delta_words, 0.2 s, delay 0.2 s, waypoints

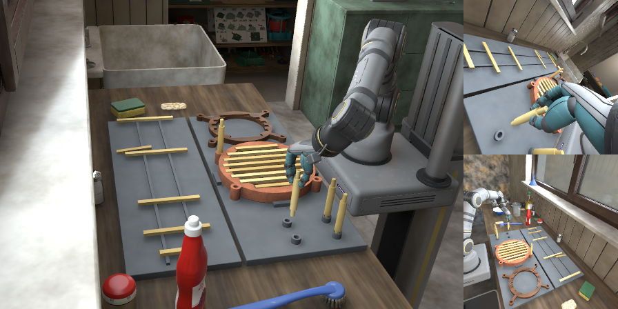R 179 607 934, 1 100 0, -56 0 83, 9, tips 12 27 104, 20 49 105, 5 48 105. Base. Camera 779, 3 51 86, 100 -6 0

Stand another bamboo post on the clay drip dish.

R left 33 up 25 away 39 cw 6 close 9t501507498i499496499m500497499 B500500500
